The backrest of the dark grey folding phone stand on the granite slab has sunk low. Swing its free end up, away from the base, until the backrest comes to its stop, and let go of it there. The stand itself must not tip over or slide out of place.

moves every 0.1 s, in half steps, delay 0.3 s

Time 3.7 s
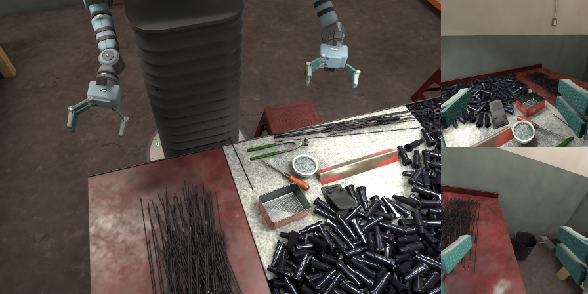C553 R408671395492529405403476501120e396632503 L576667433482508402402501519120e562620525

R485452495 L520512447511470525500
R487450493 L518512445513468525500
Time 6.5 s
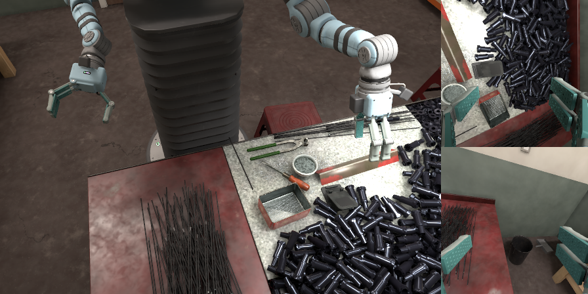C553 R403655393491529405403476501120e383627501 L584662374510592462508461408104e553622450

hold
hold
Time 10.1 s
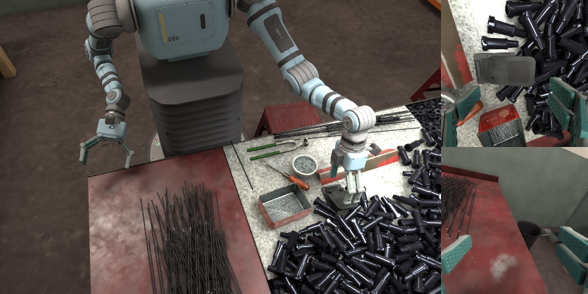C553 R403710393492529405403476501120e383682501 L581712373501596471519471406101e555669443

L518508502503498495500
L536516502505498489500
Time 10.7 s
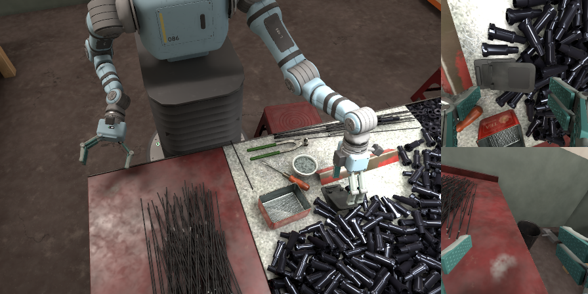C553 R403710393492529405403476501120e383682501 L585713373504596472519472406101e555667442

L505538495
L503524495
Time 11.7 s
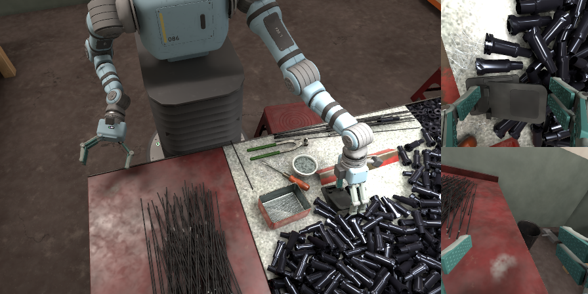C553 R403710393492529405403476501120e383682501 L589726372510596474519473406101e554664439

hold
hold
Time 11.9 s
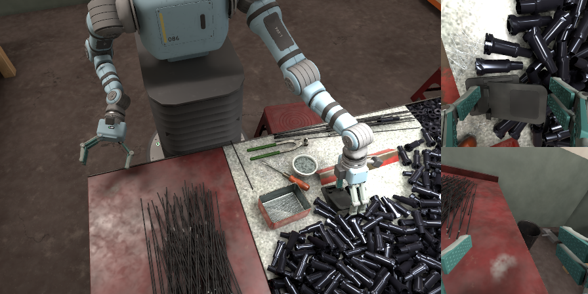C553 R403710393492529405403476501120e383682501 L589726372510596474519473406101e554664439

L500500500
L500500500498500500500
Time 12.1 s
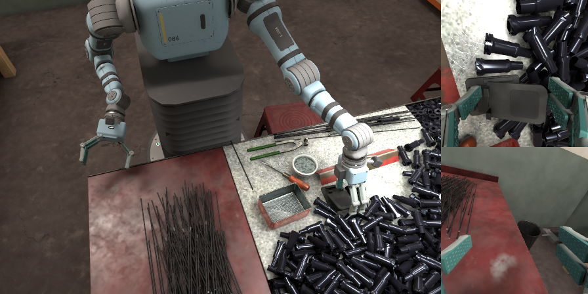C553 R403710393492529405403476501120e383682501 L589726372510596474519473406092e554664439

L500500502488498497500
L501498506479498495490
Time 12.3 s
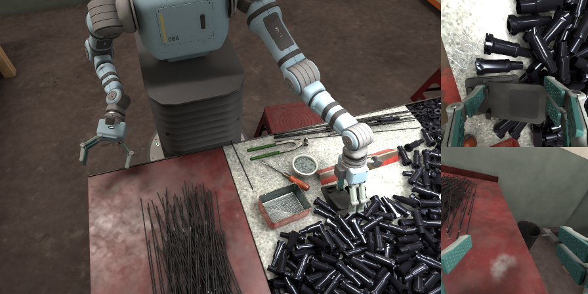C553 R403710393492529405403476501120e383682501 L589726372510596474519473406087e554664439

L498496510473500494500
L497496512473502494500
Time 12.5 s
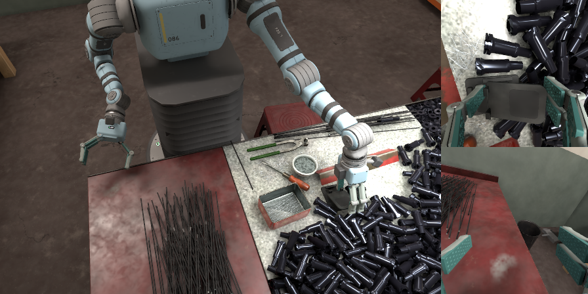C553 R403710393492529405403476501120e383682501 L589725372511595472519470407087e554667441

R500500500 L497498512473502494500
L497498512473500494500
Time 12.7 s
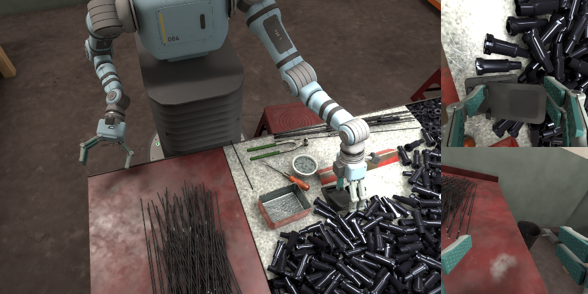C553 R403710393492529405403476501120e383682501 L589724373513593465519463409087e554671444

L497498512473500494500
L497500512473502494500
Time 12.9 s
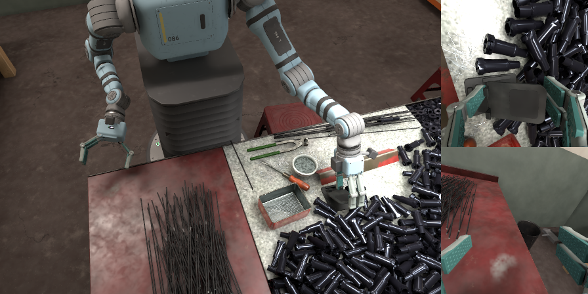C553 R403710393492529405403476501120e383682501 L589723374514589456518454413087e554677451

L499500514473502494500
L499502514473500494500
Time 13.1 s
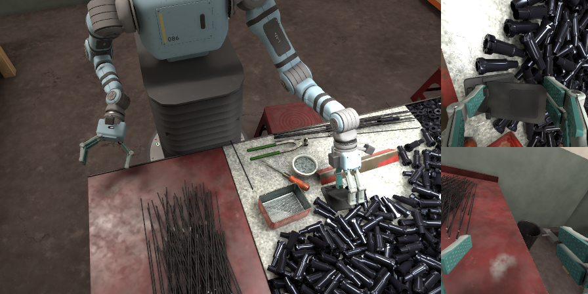C553 R403710393492529405403476501120e383682501 L589722375516584448517445418087e555681458

L499502514475500494500
L497504514475500494500
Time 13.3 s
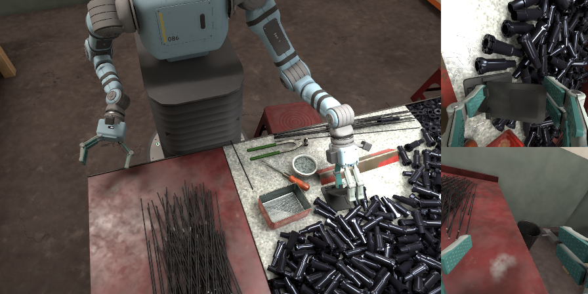C553 R403710393492529405403476501120e383682501 L588721377518576437515435426087e556686468

L497504514475500494500
L497506516475500494500
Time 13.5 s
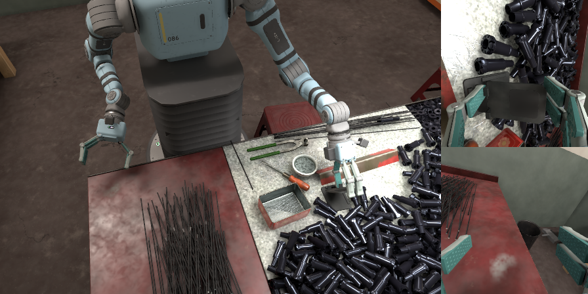C553 R403710393492529405403477501120e383682501 L588720378519570431514429431087e556687471

L499506516477500495500
L499508516479500495500
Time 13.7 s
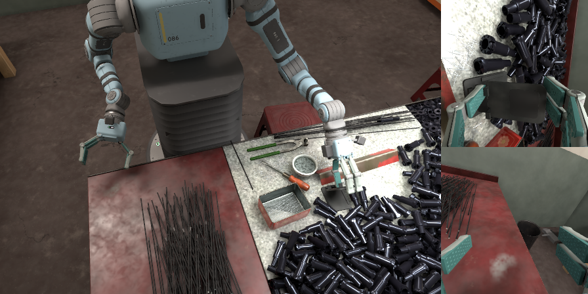C553 R403710393492529405403476501120e383682501 L588719379521563425512422439087e556688477

L499508514482500496500
L499510512486500497500
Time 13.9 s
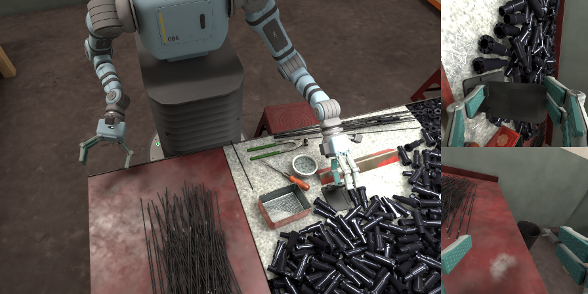C553 R403710393492529405403476501120e383682501 L587719381522554419510416447087e556690483

L500510508
hold
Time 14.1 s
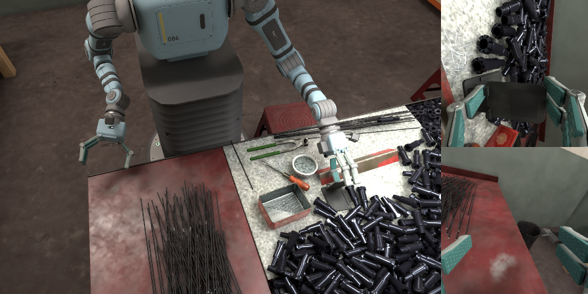C553 R403710393492529405403477501120e383682501 L587718382523546414509411455087e555691487

hold
L500508500
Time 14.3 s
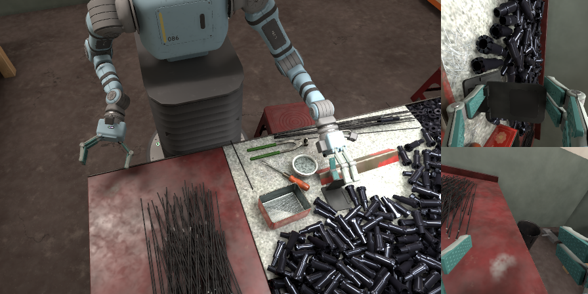C553 R403710393492529405403477501120e383682501 L587718383523541412508409460087e555691490

L498502498504500501514
hold
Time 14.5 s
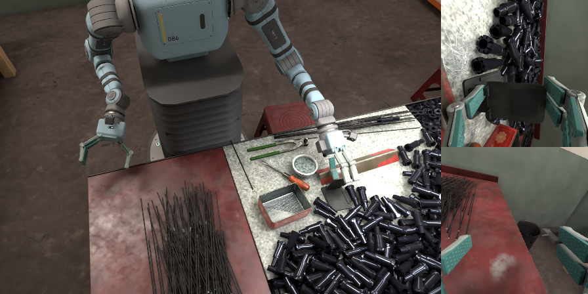C553 R403710393492529405403476501120e383682501 L587718383523541412508409459087e555691490

hold
hold
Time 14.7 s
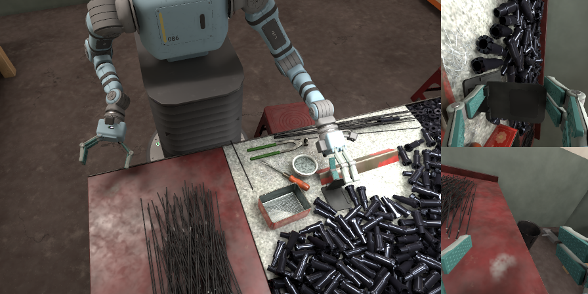C553 R403710393492529405403476501120e383682501 L587718383523542412508409459087e555691490

L500498502
L497488512
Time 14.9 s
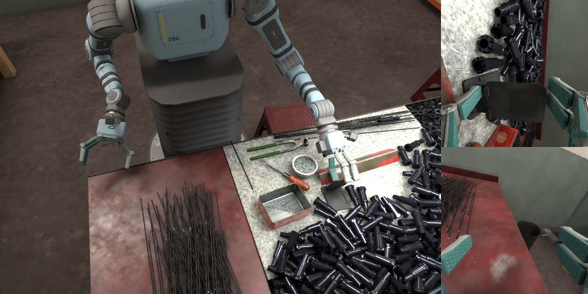C553 R403710393492529405403476501120e383682501 L587718383523543413508410458101e555691490

L495472523
L491452533
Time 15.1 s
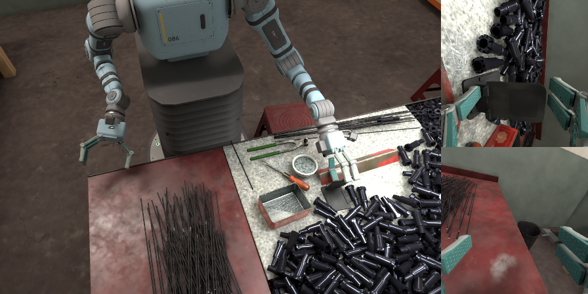C553 R403710393492529405403476501120e383682501 L587718383523543413508410458101e555691490

L489436539
L488426545
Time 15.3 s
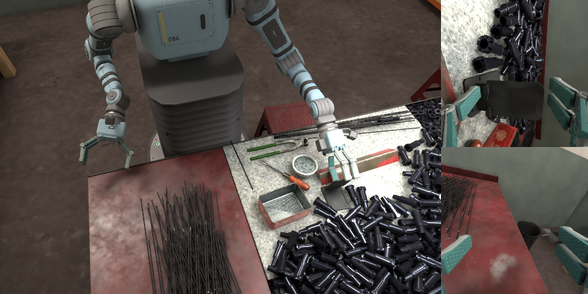C553 R403710393492529405403476501120e383682501 L587717384523543413508410458101e555691491

L488424545
L488438538
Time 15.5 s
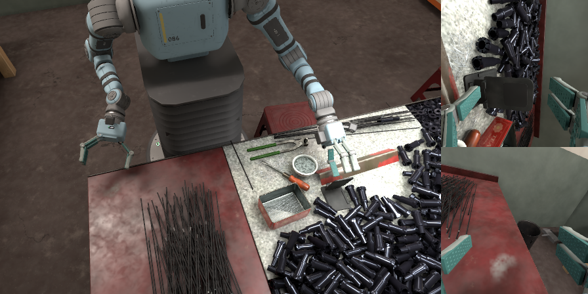C553 R403710393492529405403476501120e383682501 L586711388523543413508410458101e558689496

L490456528
L495476515
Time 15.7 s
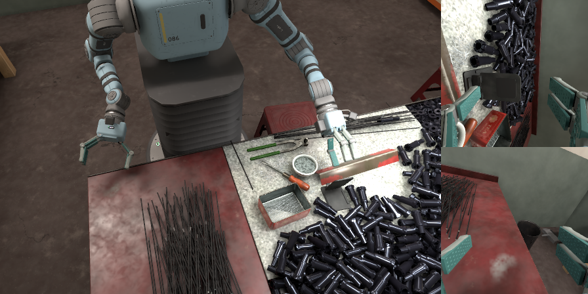C553 R403710393492529405403476501120e383682501 L584703393523543413508410457101e563684502

hold
hold
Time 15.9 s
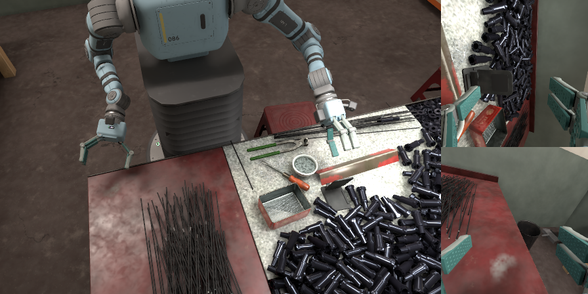C553 R403710393492529405403476501120e383682501 L583697397523543413508410457101e570677506

hold
hold
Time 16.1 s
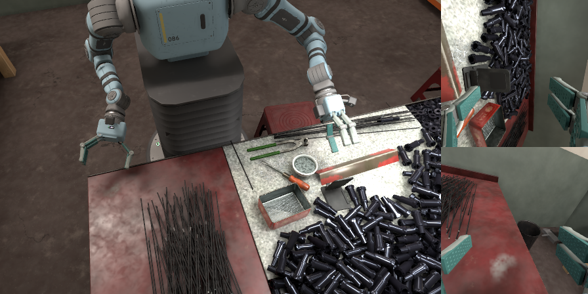C553 R403710393492529405403476501120e383682501 L583695398523543413508410458101e573673508

hold
hold
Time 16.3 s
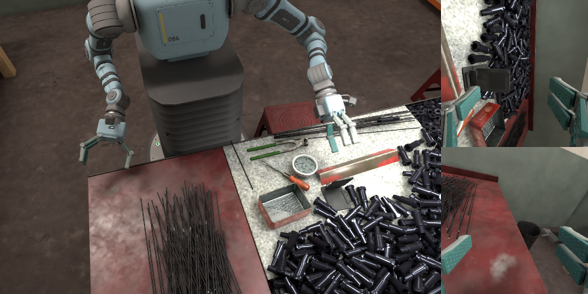C553 R403710393491529405403476501120e383682501 L583695398523543413508410458101e573673509

hold
hold
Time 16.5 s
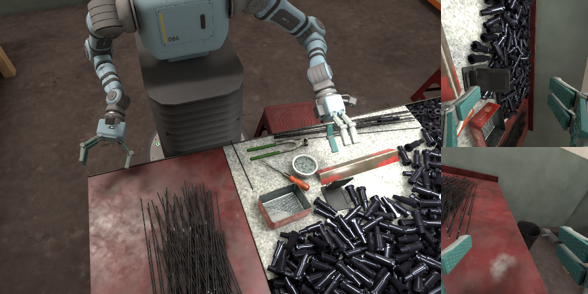C553 R403710393491529405403476501120e383682501 L583695398523543413508410458101e573673509

hold
hold
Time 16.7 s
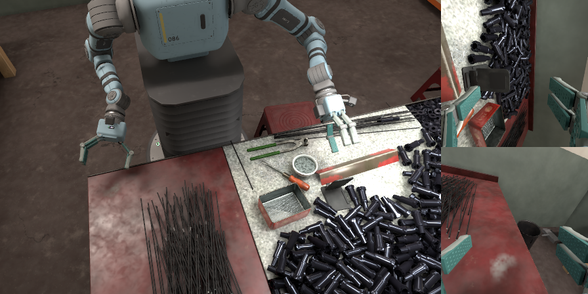C553 R403710393492529405403476501120e383682501 L583695398523543413508410458101e573673509

hold
hold
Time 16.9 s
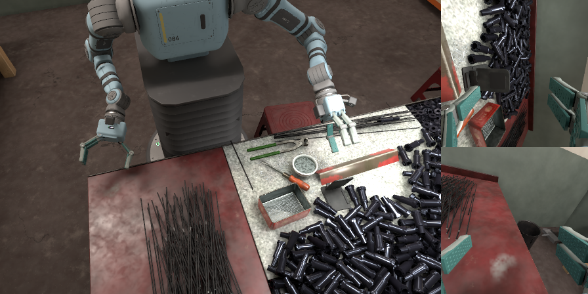C553 R403710393492529405403476501120e383682501 L583695398523543413508410458101e573673509

done
